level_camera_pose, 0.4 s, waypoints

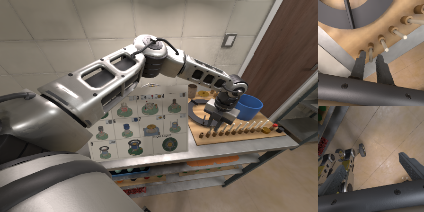R 433 267 -114, 0 100 0, 84 0 -54, 110. L 246 389 306, 0 100 -1, 70 -1 -71, 22. Base. Head 33 41. Camera 480, 0 66 75, 100 0 0
R608567221500600500584500446110 L561597326500600499570499429022 B500500500 E500500

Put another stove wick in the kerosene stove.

R608567222 L561597326500600500570500429003
